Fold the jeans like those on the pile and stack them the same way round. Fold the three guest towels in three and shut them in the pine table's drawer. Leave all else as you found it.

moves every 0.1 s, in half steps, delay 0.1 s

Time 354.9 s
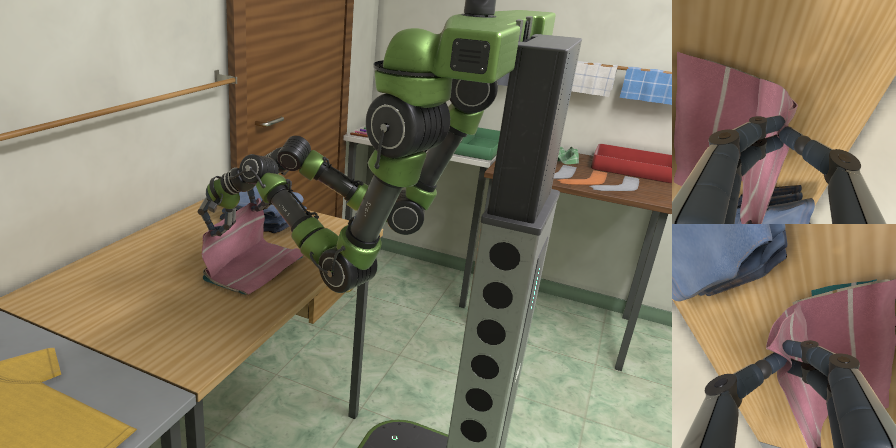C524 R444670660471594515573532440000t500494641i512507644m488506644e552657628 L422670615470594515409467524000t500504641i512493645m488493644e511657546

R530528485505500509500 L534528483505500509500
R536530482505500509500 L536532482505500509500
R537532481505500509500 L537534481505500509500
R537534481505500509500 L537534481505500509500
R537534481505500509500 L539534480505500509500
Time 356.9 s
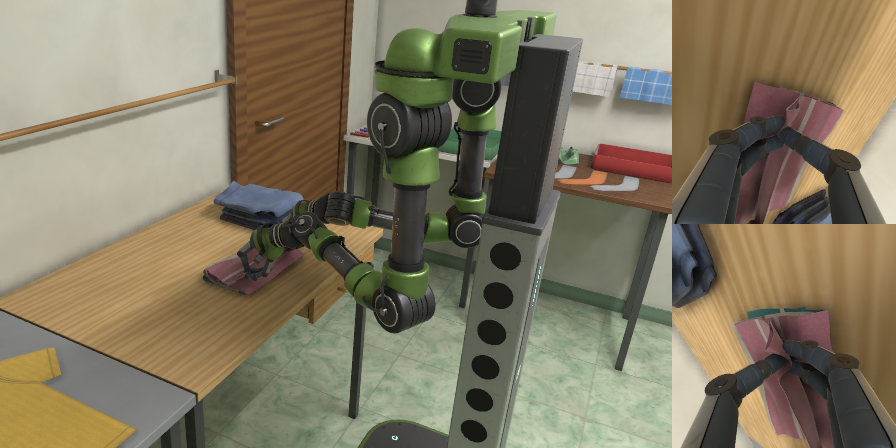C524 R469694647454585524565551444000t500494641i512507644m488506644e592662622 L447693602454586523416449521000t500504641i512493645m488493644e539662517

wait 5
L500500500
hold
hold
hold
R509494495497498499500 L511496495499502498500
R516490492495498496500 L520494490500502496500
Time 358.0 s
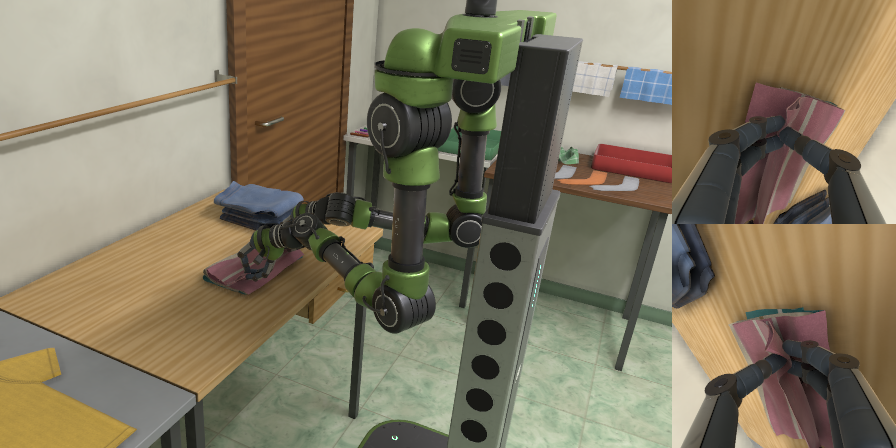C524 R469694647454585524565551444000t500494641i512507644m488506644e592662622 L447694602454586523416449521000t500504641i512493645m488493644e539662517

R521490492495498489500 L523492488496502488500
R521492492492500484500 L521494489492500484500
R514494493489500479500 L516494492489500479500
R509496495487500475500 L511496495487500475500
R508498494486498473500t500512494i500490496m500491496 L510496497486500473500t500490495i500511495m500510496
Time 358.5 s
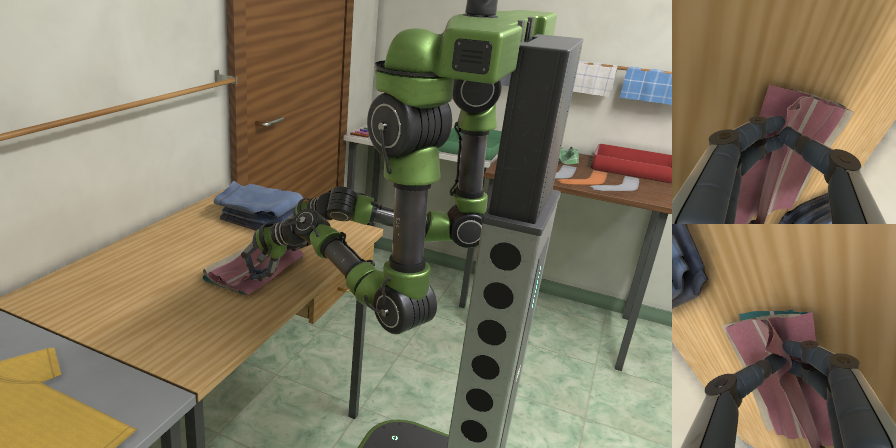C524 R472693646460589520569544442000t500494641i512507644m488506644e592662622 L450693601461590521413456523000t500504641i512493645m488493644e539662517

R510498493485498471500t500498501i500502500m500502500 L510498497485500471500t500503501i500500499m500499500
R509498491485500470500t500488504i500511503m500511503 L510498497485500471500t500514504i500490502m500489502
R507496492485500470500t500487505 L510498497485500470500t500514505i500491502m500490502
R506496495485500470500t500484503i500513502m500514502 L509498500485500471500t500517504i500487502m500486502
R504498495486500473500t500494501i500505501m500506501 L508498498485500471500t500507501i500494501m500494501
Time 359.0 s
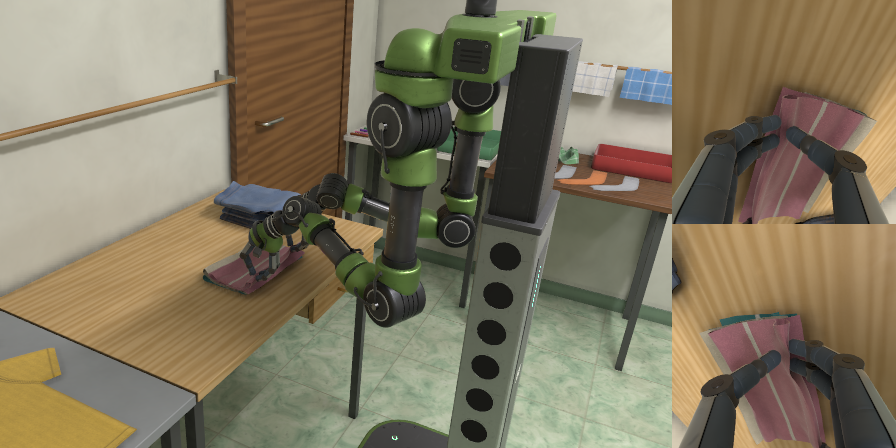C524 R474693644478597511576524439011t500485645i512514646m488514646e583662623 L452693600478597512406476526010t500514644i512486646m488486646e534662524

R504498495488500477500t500494500i500506500m500506500 L508498498487500475500t500506500i500493500m500494500
R506498495490500480500 L508498498490502480500i500496500
R511498495t500498500 L512500496494502488500m500497500
R514502493496500493500 L514502493i500499500
R520504490 L520502490
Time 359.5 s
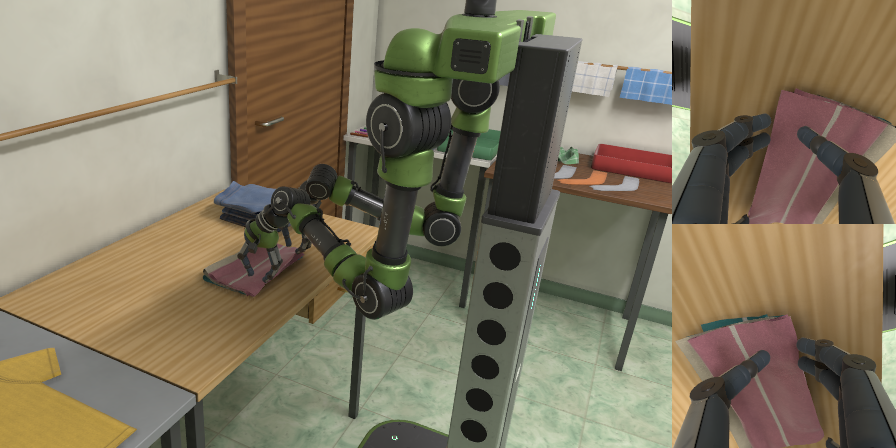C524 R475693643494600503578507438030t500476646i512523647m488523647e575662623 L454693600494600504404493528029t500524646i512477647m488478646e529662530

R525504487 L524502486
R529502485 L529502485
R532500484 L532500484
R534498483 L534498483
R534496483 L534496483
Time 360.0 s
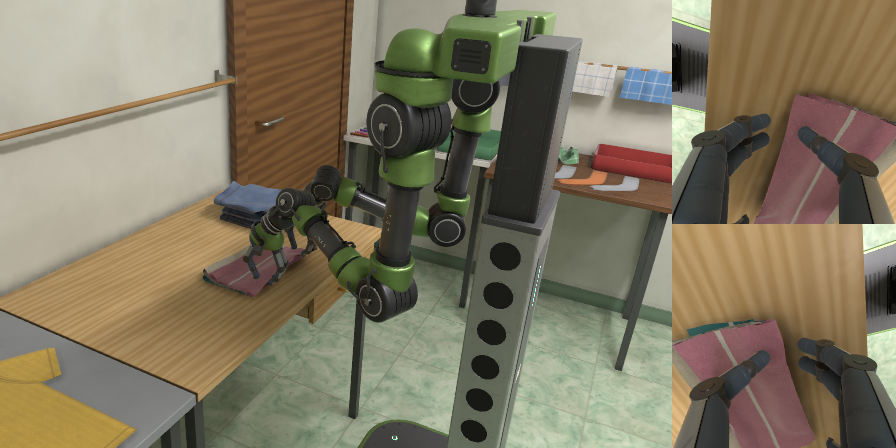C524 R480694641495600502578505438030t500476646i512523647m488523647e579662623 L459694597495600503404495528030t500524646i512477647m488477646e531662527

R534492483 L532494484
R530488485 L530488485
R527478486501500502500 L527478486501498502500
R523470488502500504500 L523468488502498504500
R518456491503500505500 L519458488503500505500
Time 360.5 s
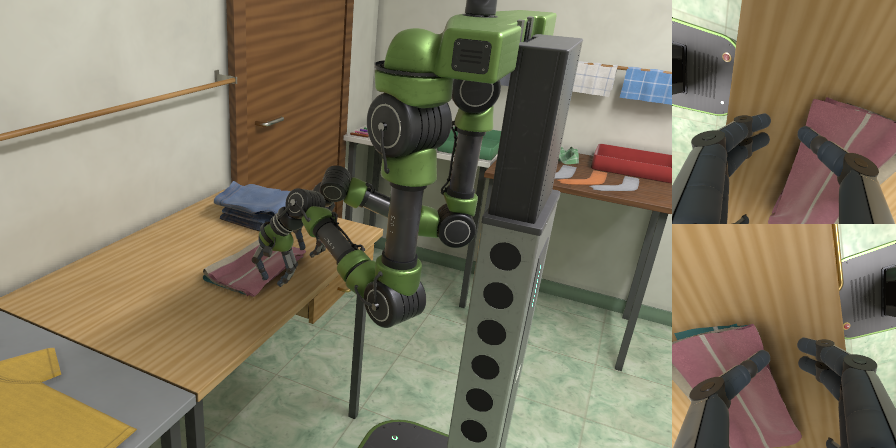C524 R486692638495600502578506438030t500476646i512523647m488523647e585662622 L465692594495600503404494528030t500524646i512477647m488477646e535662522

R514448493505500509500 L514448493505500509500
R511442495505500511500 L511442495505500511500
R509442495506500512500 L509442495506500512500
R507446496507500514500 L507446496507500514500
R505452497507500514500 L505452497507500514500
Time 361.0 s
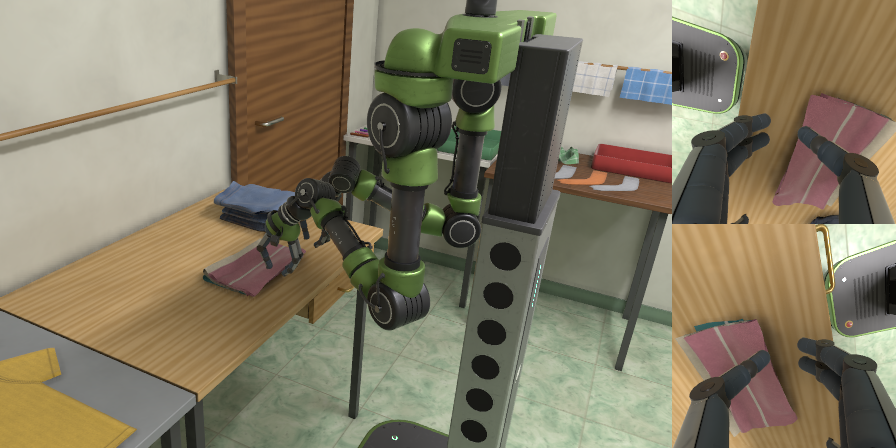C524 R488682637489599505577512438030t500476646i512523647m488523647e588662622 L467682593489599506405488527030t500524646i512477647m488477646e537662520

R504466498505500511500 L504466498505500511500
R502480499504500507500
L502492499502500504500
hold
hold
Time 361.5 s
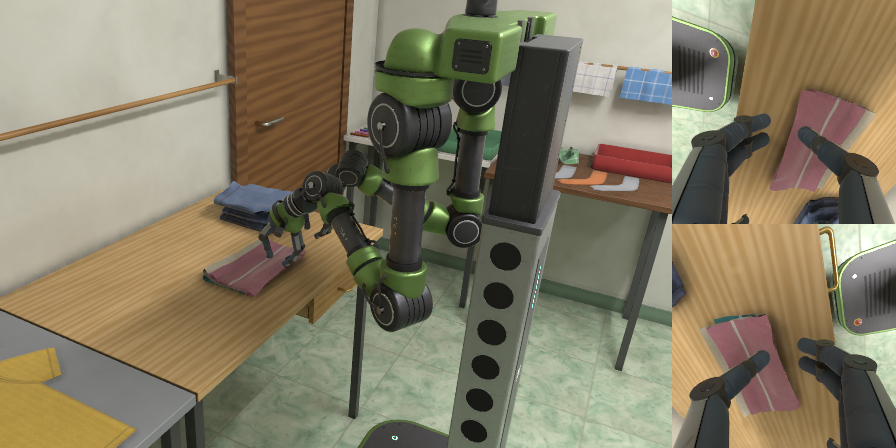C524 R488676637482598509576519438030t500476646i512523647m488523647e590662623 L467676593483598510406481527030t500524646i512477647m488477646e538662518

hold
B497499500
B489495500
B478490500
B466485499
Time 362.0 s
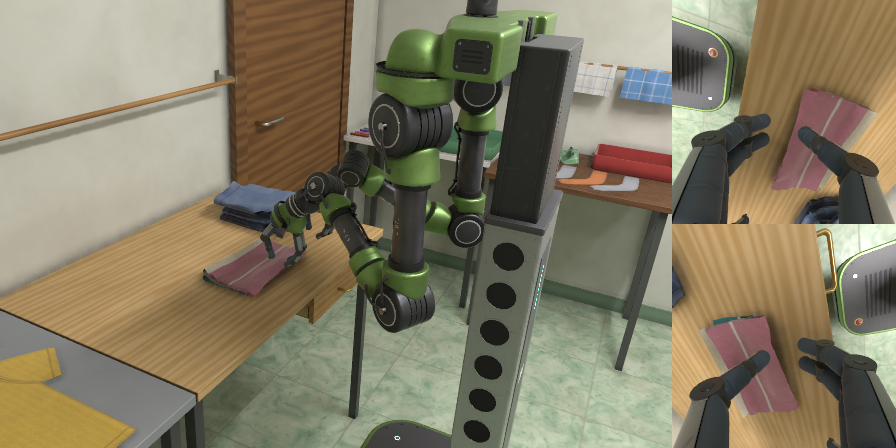C524 R491676636482598509576519439030t500476646i512523647m488523647e592662622 L470677592483598510406481526030t500524646i512477647m488477646e540662518

R512496501 B456482499
B449478499
B445476499
B443475499
B443475500
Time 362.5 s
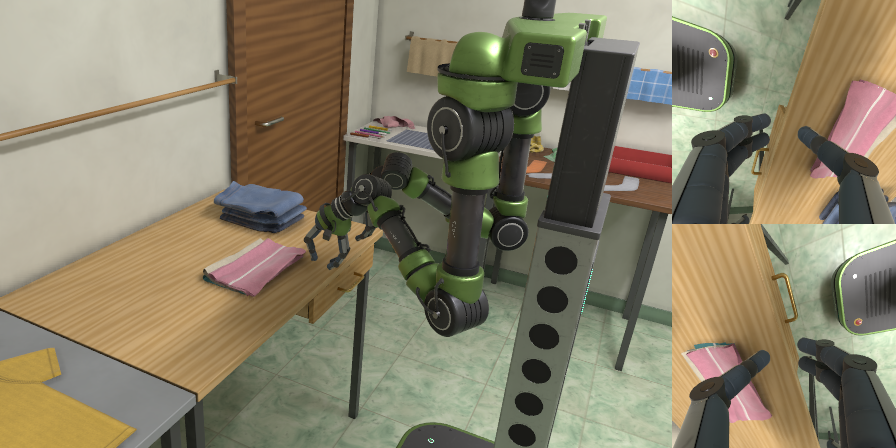C524 R521676635482598509576520438030t500476646i512523647m488523647e618662621 L500676591482598510406480527030t500524646i512477647m488477646e566662516

B446476500
B451479499
B458483499
B467486499
L495502498 B479491500
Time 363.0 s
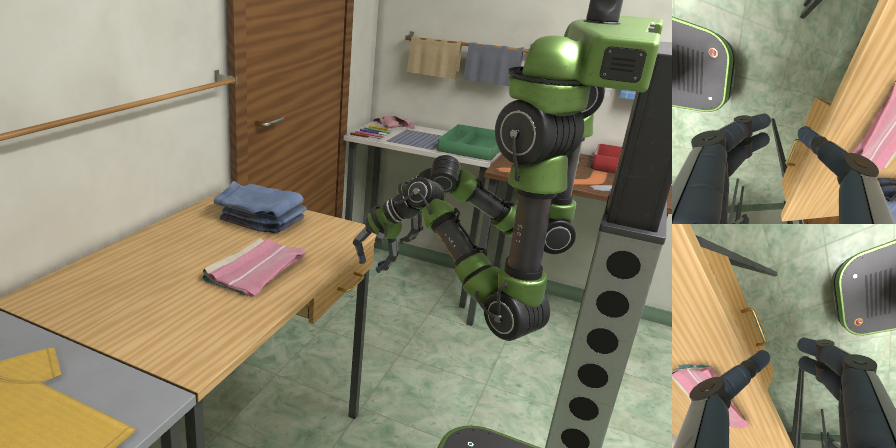C524 R550676633481598509576520438030t500476646i512523647m488523647e649662619 L529676589482598510406480527030t500524646i512477647m488477646e596662514

B491496500
hold
hold
hold
hold
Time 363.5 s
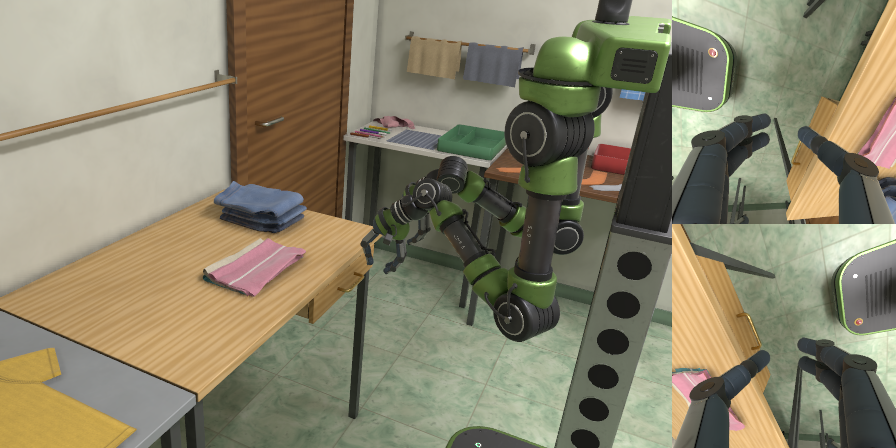C524 R553676633482598509576519438030t500476646i512523647m488523647e655662618 L532676589482598510406480527030t500524646i512477647m488477646e602662514

hold
R504500500 L504500500
R500512500e500514500 L500512500e500514500
R500530500e498530501 L500530500e500530500
R500548500e502546499 L500548500e501546497
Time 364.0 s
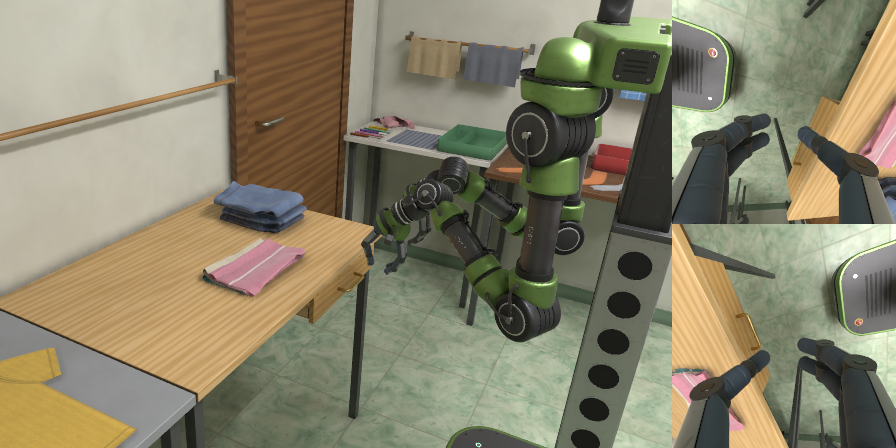C524 R554677633482598509576520438030t500476646i512523647m488523647e655662618 L532677589482598510406480527030t500524646i512477647m488477646e602662514

R502562499e504552500 L502562499e503552496
R502564499e504554500 L502564499e503554496
R504560498e504554500 L504560498e503554496
R502556499e500554500 L502556499e502554499
R502552499e498556501 L502552499e500556500
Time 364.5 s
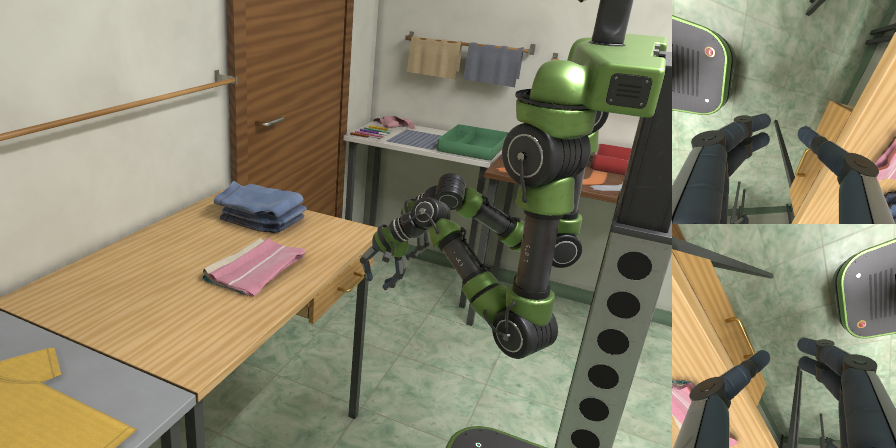C524 R554689633482598509576520438030t500476646i512523647m488523647e656672618 L532689589482598510406480527030t500524646i512477647m488477646e603672513

R502544499e494558501 L502544499e497558504
R502528499e493546499 L502528499e497546506
L502514499
hold
hold
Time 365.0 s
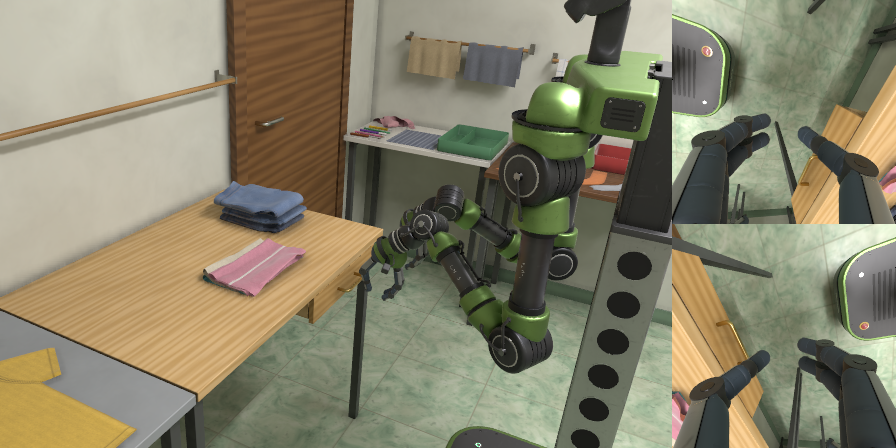C524 R554696633482598509576520438030t500476646i512523647m488523647e655682618 L532696589482598510406480527030t500524646i512477647m488477646e602682514

hold
R498504501502500504500t500499500i500501500m500501500 L492496497t500506500i500494500m500494500
R494508501505498506500 L480490497t500514500i500486500m500486500
R488512504508496512500 L461482495t500517500i500483500m500483500
R485516506513494516500 L448476495500498500500t500512500
R480522508515494519500 L432470495
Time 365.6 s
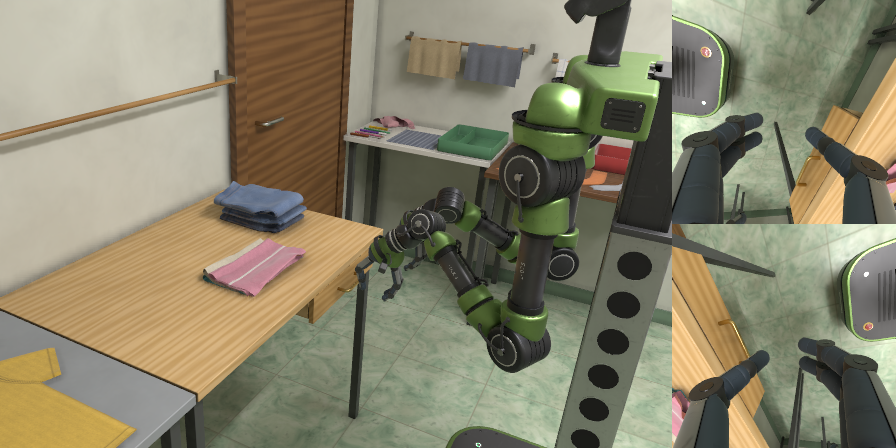C524 R553697633479597511576523439032t500475646i512524647m488524647e656682618 L530695589482598510406480527052t500535646i512466647m488466647e601682516

R478526509516494523500 L423468495
R474526511517494525500 L416468494500498500500i500499500m500499500
R476526510517492525500 L414470495
R474526511517492525500 L413474498500496500500
R476528510517492525500 L412478500
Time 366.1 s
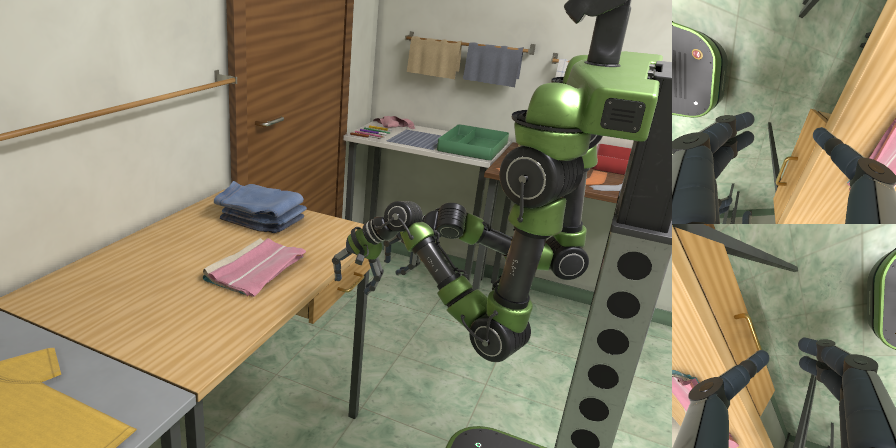C524 R547701636465591520574540446032t500475646i512524647m488524647e663681619 L514689588483598510405481526064t500541646i512460647m488460647e593682525

R474526511518492527500 L412480500
R474528511520492526500 L411482503
R474528511520492526500 L412484505
R473528509519492524500 L412486507
R473528509517492525500 L410488508
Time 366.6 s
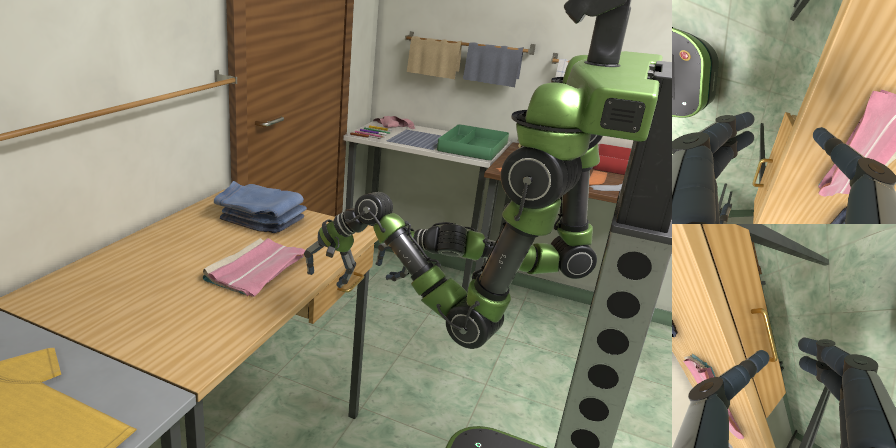C524 R541707639449581529568559456032t500475646i512524647m488524647e668680619 L497686588483598509405481525064t500541646i512460647m488460647e581680534

R475528508517492525500 L409490511
R476526510516492523500 L413492511
R480524508515492521500 L420494510
R483518506514492518500 L437494508
R488514504509494513500 L454496506
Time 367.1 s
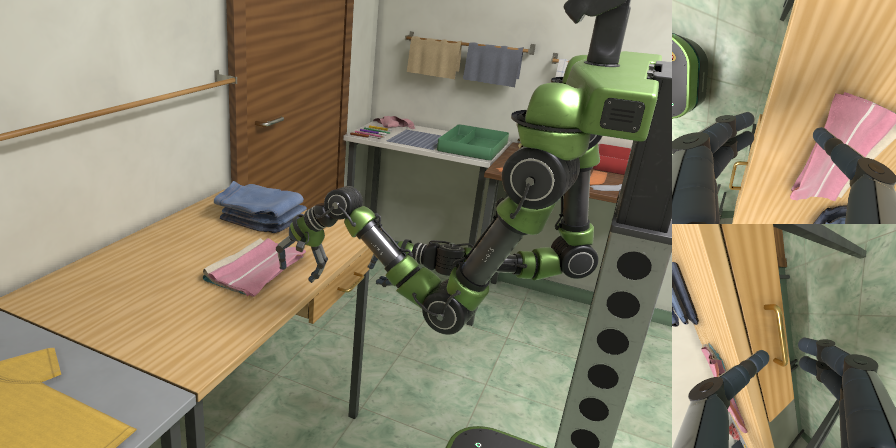C524 R536712641435568535559574467032t500475646i512524647m488524647e669680619 L479684591483598509405481525064t500541646i512460647m488460647e568675540

L475496504
hold
hold
hold
hold
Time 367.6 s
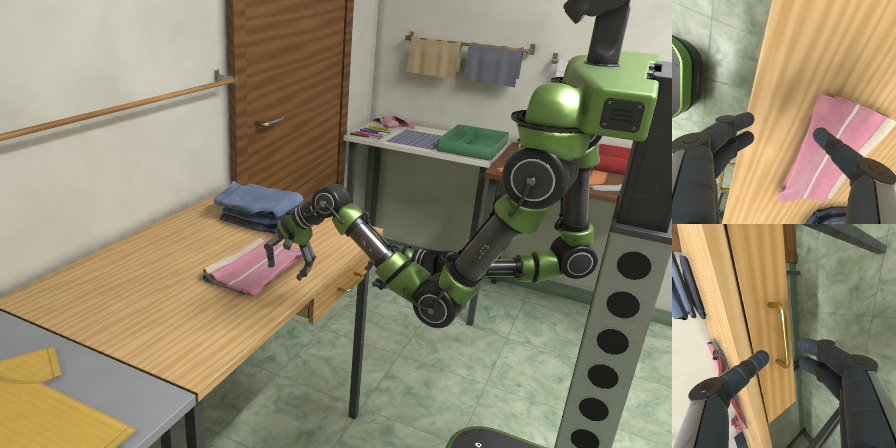C524 R534714641430562535555578471032t500475646i512524647m488524647e668680619 L473684591483598509405481524064t500541646i512460647m488460647e564673542

hold
hold
R500500500
R497500499
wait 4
R496506500
R489512501
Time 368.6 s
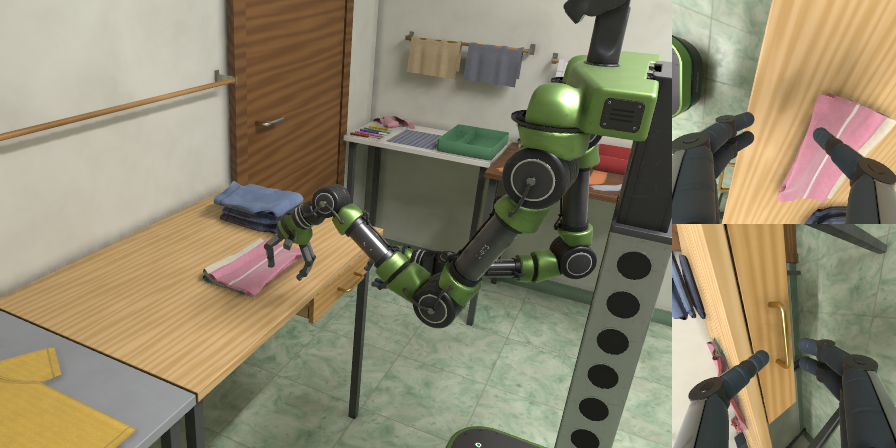C524 R533714641430562535555578471032t500475646i512524647m488524647e668680619 L473684591482598509405481524064t500541646i512460647m488460647e564673542

R482522505503500501500
R476528506
R472532508
R472532510
R469530514
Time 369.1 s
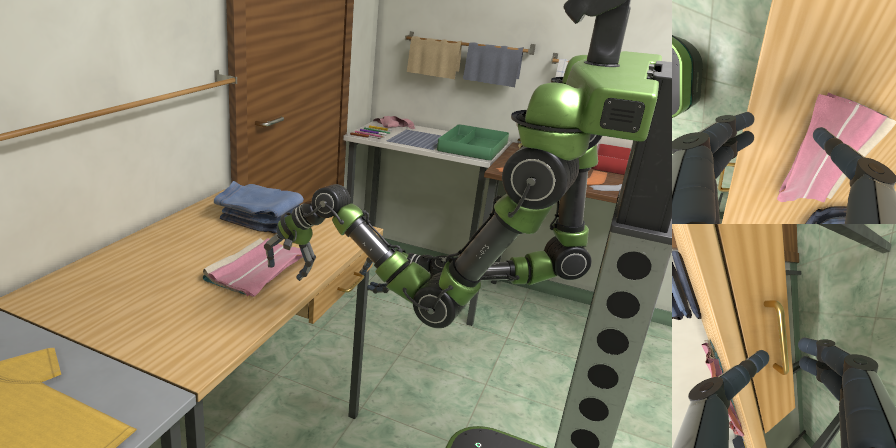C524 R530718642430562536555579472032t500475646i512524647m488524647e663681618 L473684591482598509405481524064t500541646i512460647m488460647e564673542

R470528516
R472524515
R479520511
R486512507
hold
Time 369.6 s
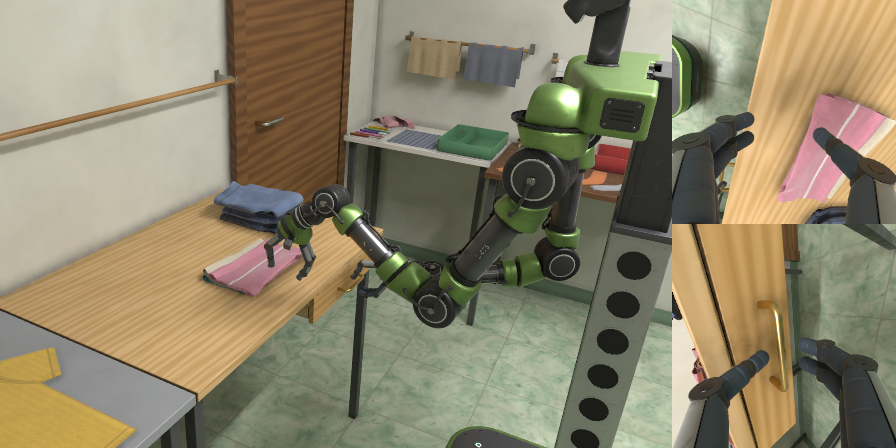C524 R524724645430562536555579472032t500475646i512524647m488524647e656682618 L473684591482598509405481524064t500541646i512460647m488460647e564673542

hold
Rt500505500i500496500m500496500
Rt500509500i500492500m500492500
Rt500508498i500494499m500494499
Rt500503500i500498500m500497500
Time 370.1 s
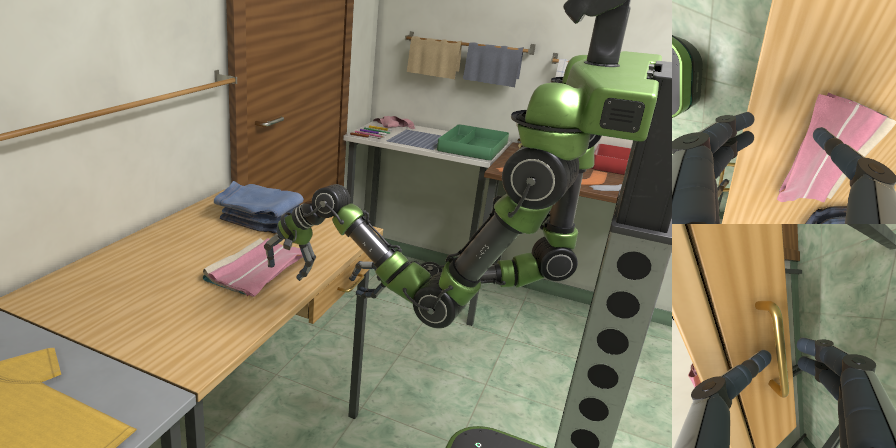C524 R523725646430562536555579472025t500479646i512521647m488521647e655682618 L473684591482598509405481524064t500541646i512460647m488460647e564673542

Rt500504500i500495500m500495500
hold
hold
Rt500508497i500495498m500494498
Rt500515492i500491495m500490495
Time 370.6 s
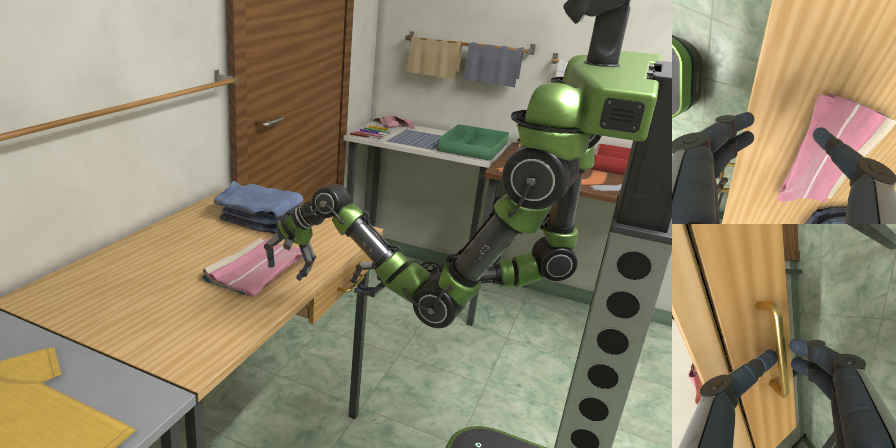C524 R523725646430562536555579472013t500484646i512514646m488514647e655682618 L473684591482598509405481524064t500541646i512460647m488460647e564673542

Rt500522488i500486493m500485493
Rt500524486i500485493m500485492
Ri500487494 L502498499
Ri500485494m500484493
Rt500523488
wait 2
R507500496
R511500494
R518500491
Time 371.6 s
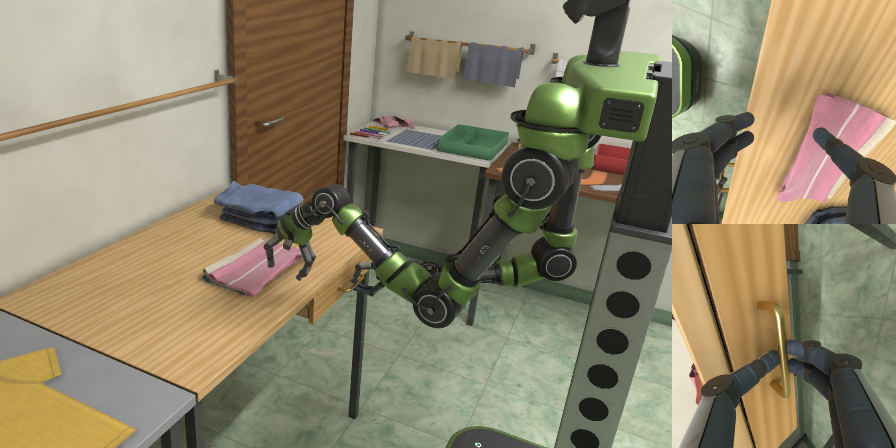C524 R522724646430562536555579472004t500488644i512509644m488509644e655682618 L472684592483598509405481524064t500541646i512460647m488460647e564673542

R525500487
R534500483
R543500478
R548500475
R553500472
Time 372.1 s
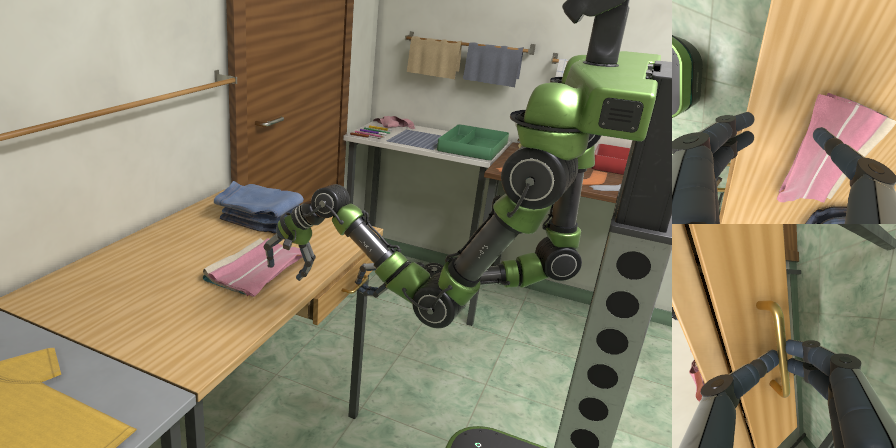C524 R526724644430562536555579472004t500487644i512509644m488509645e658682618 L472684592483598509405481524064t500541646i512460647m488460647e564673542

R557500471
R559500470
R559500470
R560500471
R560500471
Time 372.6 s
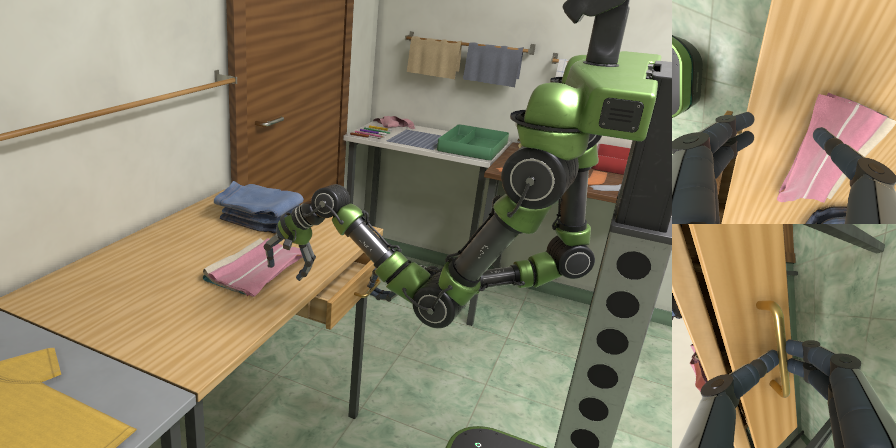C524 R536724639430562536555579472004t500487644i512509644m488508645e667681619 L472684592483598509405481524064t500541646i512460647m488460647e564673542

R560500471 L502498499
R559500470
R559500470
R558500472
R558500472
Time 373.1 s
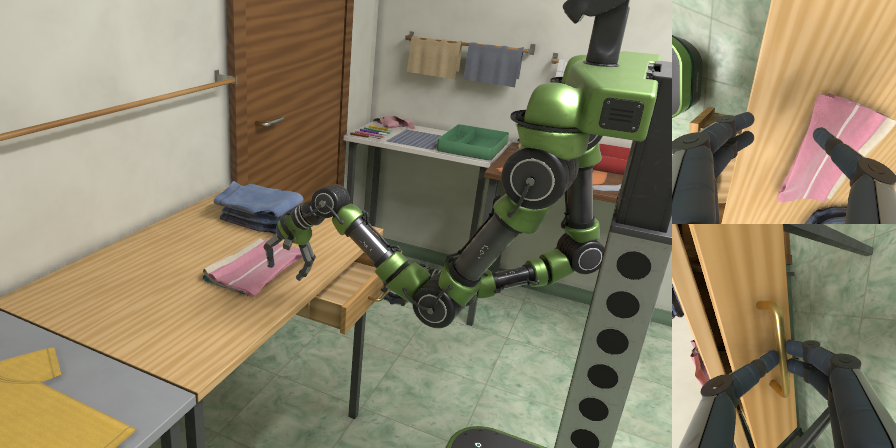C524 R545724634430562536555579472004t500487644i512509644m488508645e675678623 L472684592483598509405481524064t500541646i512460647m488460647e564673542

R558500472
R560500471
R558500472
R556500473
R551500476
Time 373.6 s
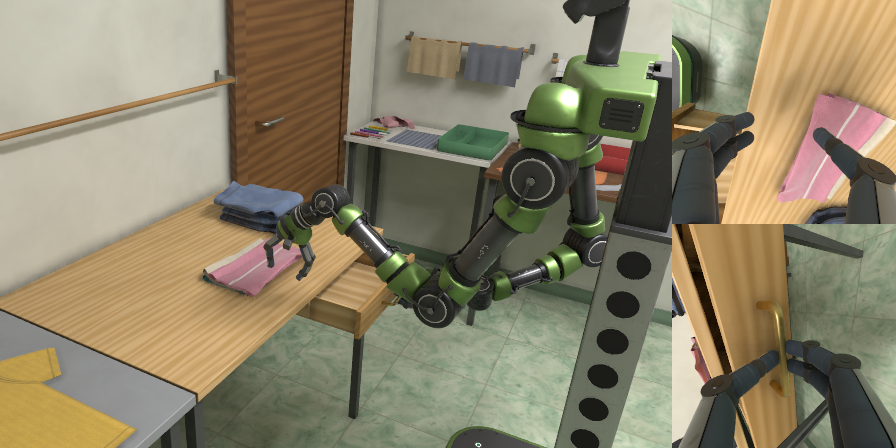C524 R555724629430562536555579472004t500487644i512509644m488508645e681676628 L472684592483598509405481524064t500541646i512460647m488460647e564673542

R544500480
R536500483
R529500487
R522500491
R517500494
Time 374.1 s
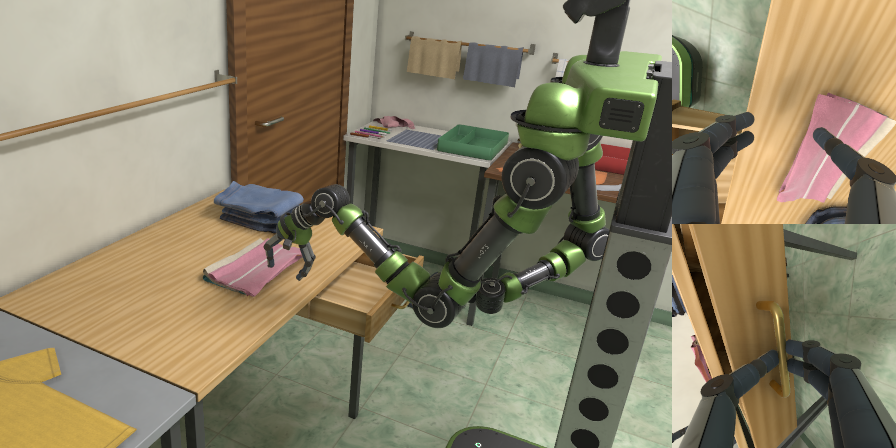C524 R561724626430562536555579472004t500487644i512508644m488508645e684674634 L472684592483598509405481524064t500541646i512460647m488460647e564673542

hold
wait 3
R510498497
R512498496
R515500494
R519500493
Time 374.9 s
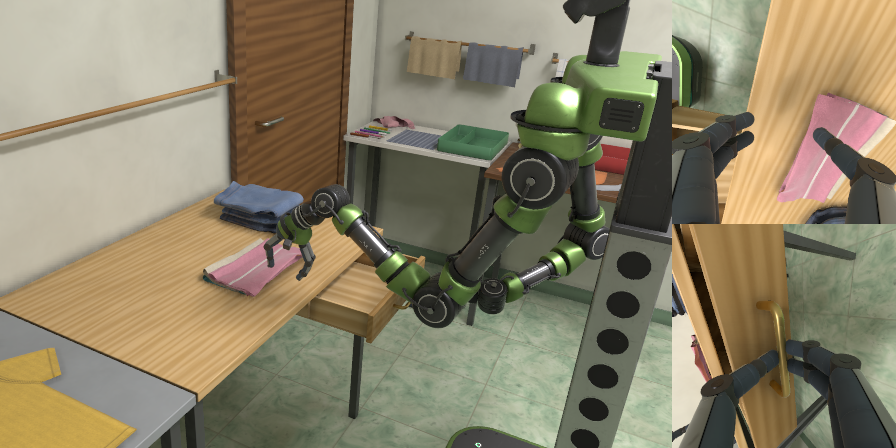C524 R562724625430562536555579472004t500487644i512509644m488508645e684674635 L472684592483598509405481524064t500541646i512460647m488460647e564673542

R520500492
R522500491
R522498491
R522498491
R522500491
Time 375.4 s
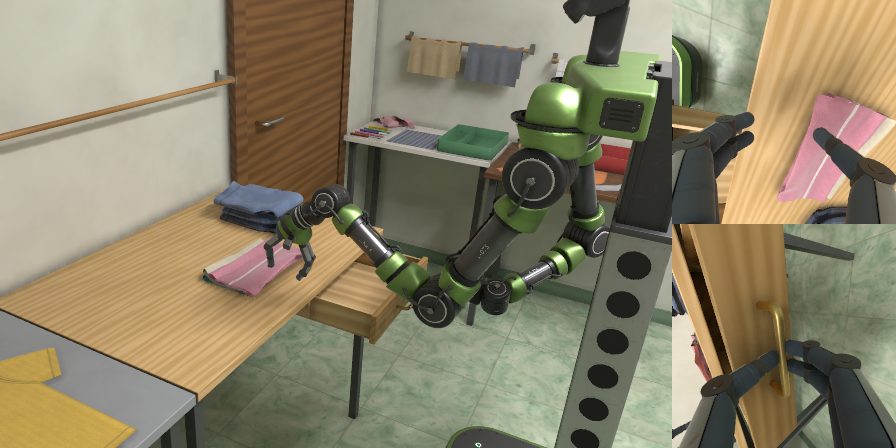C524 R564724624430562536555579472004t500487644i512508644m488508645e684673638 L472684592483598509405481524064t500541646i512460647m488460647e564673542

R522500491
R522500491
R522498491
R522498491
R522498491
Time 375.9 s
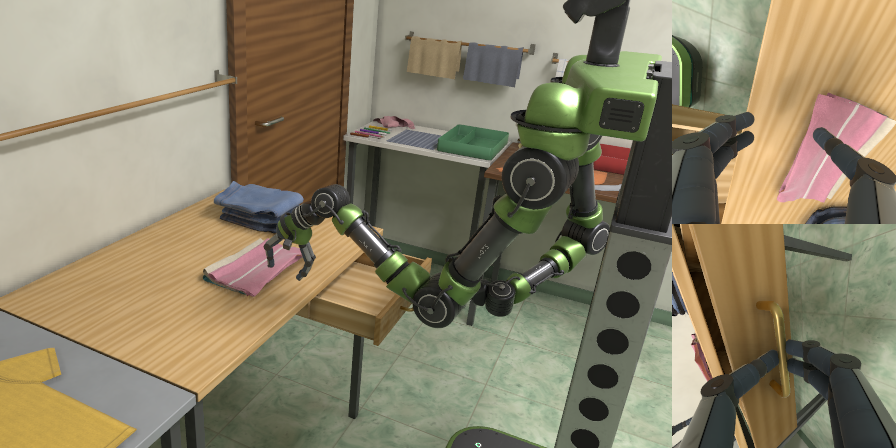C524 R567724623430562536555579472004t500487644i512509644m488508645e684673641 L472684592483598509405481524064t500541646i512460647m488460647e564673542

R524500490
R524500490
R522500491
R522498491
R522498491
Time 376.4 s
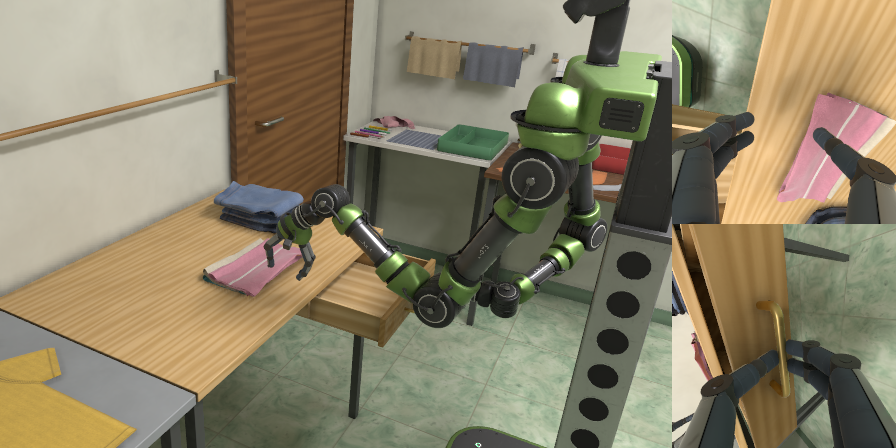C524 R570724621430562536555579472004t500487644i512509644m488508645e683672644 L472684592483598509405481524064t500541646i512460647m488460647e564673542

R522498491
R522500491
R522500491
R522498491
R522498491
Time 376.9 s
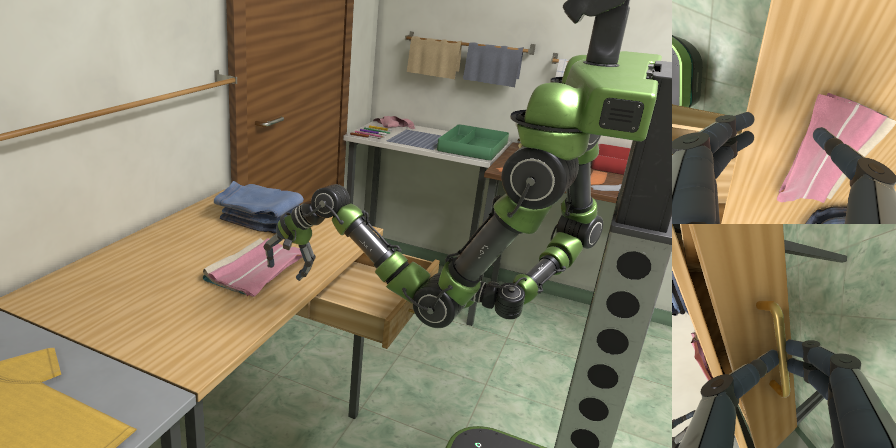C524 R573724620430562536555579472004t500487644i512509644m488508645e681671647 L472684592483598509405481524064t500541646i512460647m488460647e564673542

R522498491
R522498491
R522498491
R522498491
R522498491
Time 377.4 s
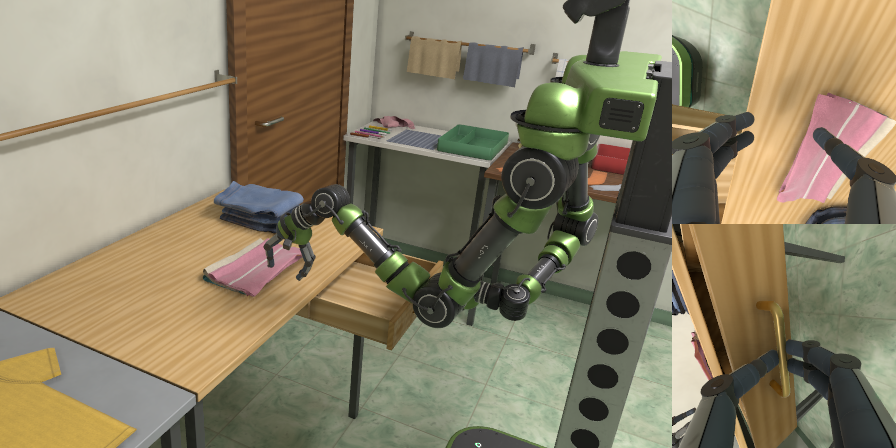C524 R576724618430562536555579472004t500487644i512509644m488508645e679671651 L472684592483598509405481524064t500541646i512460647m488460647e564673542

R520498492
R520498492
R520498492
R522498491
R522498491
